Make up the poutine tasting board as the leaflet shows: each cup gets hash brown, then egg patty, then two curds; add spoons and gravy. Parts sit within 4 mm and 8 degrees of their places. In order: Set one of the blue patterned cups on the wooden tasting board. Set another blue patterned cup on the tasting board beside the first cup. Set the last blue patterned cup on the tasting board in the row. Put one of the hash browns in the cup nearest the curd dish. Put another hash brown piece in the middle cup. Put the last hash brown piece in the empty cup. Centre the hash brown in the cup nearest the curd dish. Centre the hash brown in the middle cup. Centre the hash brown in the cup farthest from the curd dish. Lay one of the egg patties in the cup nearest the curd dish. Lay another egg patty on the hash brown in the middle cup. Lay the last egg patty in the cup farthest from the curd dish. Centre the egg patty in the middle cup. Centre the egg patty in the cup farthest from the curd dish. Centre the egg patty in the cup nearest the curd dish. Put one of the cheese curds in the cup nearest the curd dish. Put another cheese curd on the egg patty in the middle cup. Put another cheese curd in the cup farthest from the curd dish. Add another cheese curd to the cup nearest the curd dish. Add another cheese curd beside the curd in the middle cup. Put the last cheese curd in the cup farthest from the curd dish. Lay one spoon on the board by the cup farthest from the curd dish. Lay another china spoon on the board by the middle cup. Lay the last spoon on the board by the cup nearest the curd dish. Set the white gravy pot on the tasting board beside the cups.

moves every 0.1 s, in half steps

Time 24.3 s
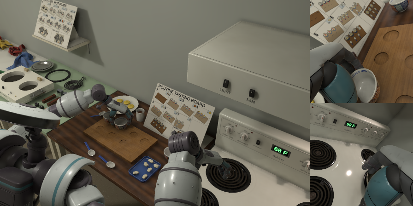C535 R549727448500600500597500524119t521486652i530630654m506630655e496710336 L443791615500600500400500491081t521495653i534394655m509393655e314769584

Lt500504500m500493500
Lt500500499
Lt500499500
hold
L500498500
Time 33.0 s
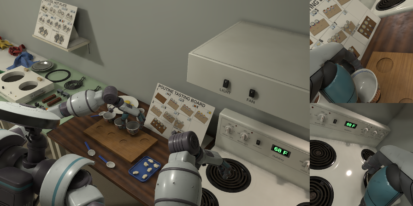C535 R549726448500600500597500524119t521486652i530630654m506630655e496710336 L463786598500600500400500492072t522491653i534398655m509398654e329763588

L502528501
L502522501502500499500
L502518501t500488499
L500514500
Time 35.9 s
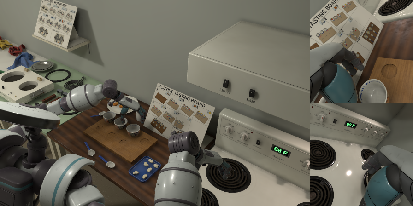C535 R549727448500600500597500524119t521486652i530630654m506630655e496710336 L464773598500600501400500491091t521498653i534387655m509387654e331757590

hold
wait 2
Li499499500
Lt501502501i498497500m499506499
Lt500507501i494492500m498531489
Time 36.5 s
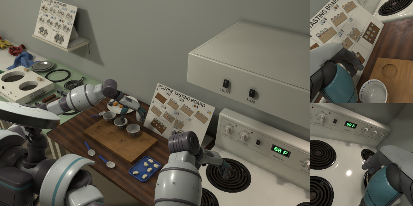C535 R549727448500600500597500524119t521486652i530630654m506630655e496710336 L464773598500600501400500491091t521498653i533386655m509387654e331757590

Lt500512500i492488499m498550467
Lt500513499i490490499m500549448
Li493492498m503529456
Lt501504499
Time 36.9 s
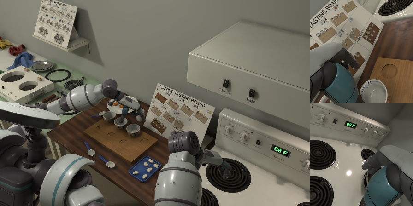C535 R549727448500600500597500524119t521486652i530630654m506630655e496710336 L464773598500600501400500491084t521513652i522372653m508444602e331757590

Lt500501500m500503491
Lm500501493
L501500502500498500500t500496501i500502500
L494502514498490501500t500492501i500505501
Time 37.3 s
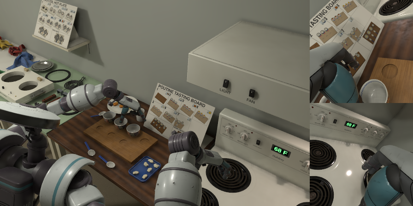C535 R549727448500600500597500524119t521486652i530630654m506630655e496710336 L464774599500600500400500491083t521513652i522371653m508446594e331757590

L486506531498478501500t500490501i499507502
L474512553498460501500t500489500i500509501
L465516573498446499500t500489500i500511501
L461518586498436499500t500489500i500511500
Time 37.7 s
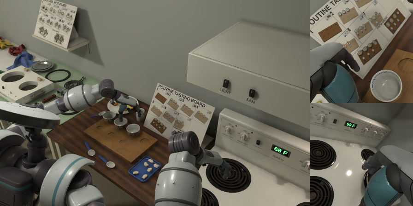C535 R549727448500600500597500524119t521486652i530630654m506630655e496710336 L458776611501600498409500459062t522497653i522384655m508446593e326757590

L458518593499432498500t500489500i500510500
L457520596499430498500t500489500i500510500e479500500
L455520594499428498500t500489500i500511500
L455520594499428498500t500490500i500511500
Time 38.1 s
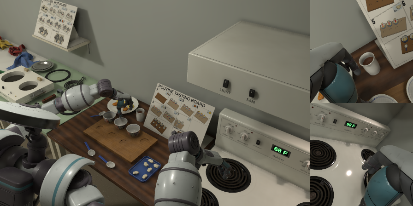C535 R549726448500600500597500524119t521486652i530630654m506630655e496711336 L449780631504600497442500419042t522484653i522397655m508446593e322758589

L455520594500428500500t500490500i500511500
L457520596502430499500t500491500i501511500
L459520595503430497500t500491500i501511500e523498502
L456522594501428498500t500491500i500505500e532494501
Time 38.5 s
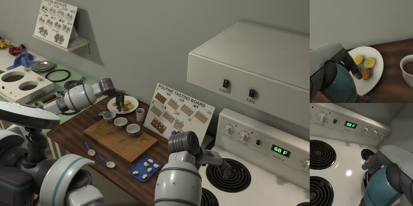C535 R549727448500600500597500524119t521486652i530630654m506630655e496711336 L439785652508600499490499400025t522474653i522410655m508446593e325759589

L456518594502428499500t500498500i500505500e542494500
L456518592504428499500t500497500i500504500e552494499
L458522591504430499500t500500499e558492500
L461518586504434499500t500495499i501507499m500499498e565484500
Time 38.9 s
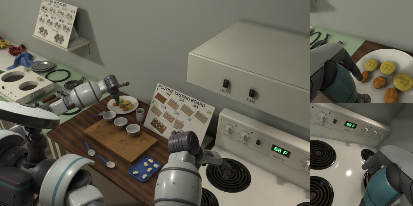C535 R549727448500600500597500524119t521486652i530630654m506630655e496710336 L430789672510599503541499409019t522470653i523415655m509446593e335758589

L466518577504440501500t500498500i500501500m500499500e566482499
L475510557504454501500t500498500i500503499m500500499
L483510536502470501500t500501500i500498500m500500501
L490500517502486501500t500501500
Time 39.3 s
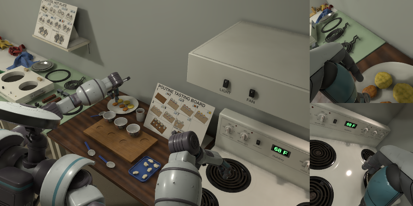C535 R549727448500600500597500524119t521486652i530630654m506630655e496710336 L425791683509599507566499425016t522468653i523417654m509446592e347755589

L497500505
hold
hold
L504518499501502502500
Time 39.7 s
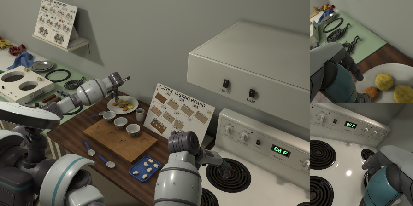C535 R549726448500600500597500524119t521486652i530630654m506630655e496710336 L425791683509599508566500425018t522469653i523416654m509446593e347754589

L506536498501504502500
L505544496500506500500
L502538499
L500532500500502500500
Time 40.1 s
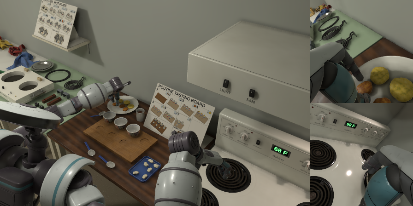C535 R549726448500600500597500524119t521486652i530630654m506630655e496711336 L426800683508599507564500423018t522469653i523416654m509446593e347758588

L502524499
L502512499
hold
Lt500496499i500504499m500500499
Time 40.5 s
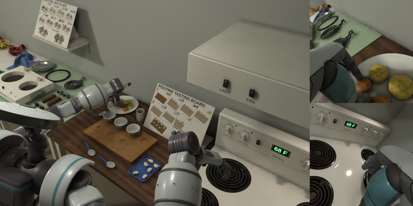C535 R549727448500600500597500524119t521486652i530630654m506630655e496710336 L426801683508599508564500423017t521468653i523415654m509446593e348759587

Lt501492498i501509498m500501496
Lt501491498i501510498
L499504502t501495500i500504500m500500496
L499500502t501498500i499500500m500500496
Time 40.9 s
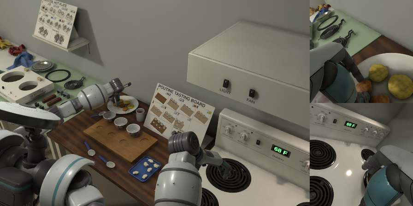C535 R549727448500600500597500524119t521486652i530630654m506630655e496711336 L426801683509599507564500423012t521465652i523420654m509446588e348760587

L499498502t501497500i500501500m500500496
L499498502t500497500m500500496
Lm500500496
L500498500t500499500i500501500m500499498
